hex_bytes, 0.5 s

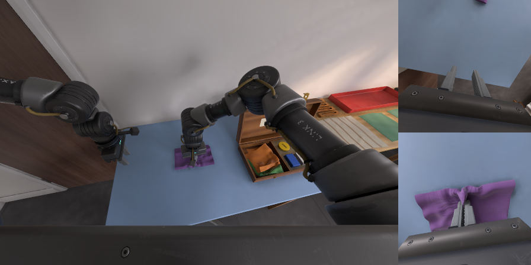R -26 633 322, 0 100 0, -97 0 -23, 3. L -302 496 259, 0 100 0, 20 0 -98, 36. Base. Head 0 52. Camera 648, 0 78 62, 100 0 0

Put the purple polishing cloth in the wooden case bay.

8197F05FF7FD7FB81FFF0800800800800800800AC1800800800800800
